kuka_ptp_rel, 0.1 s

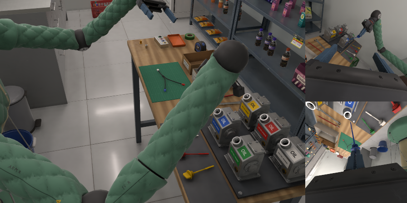R joints 65 38 -36 87 -83 102 91, 865 -240 1119, -3 61 -79, -73 -56 -40, 4. L joints 57 35 -29 105 -83 66 -2, 817 96 1218, 25 -92 -30, -88 -35 33, 110. Torso joints 629. Camera 537 -926 1630, 18 77 -62, 97 -23 0

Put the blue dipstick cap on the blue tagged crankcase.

R: PTP_REL {A1 -0.03, A2 -0.12, A3 -0.12, A4 -0.15, A5 -0.13, A6 -0.12, A7 -0.12}
R: GRIP(0.0)
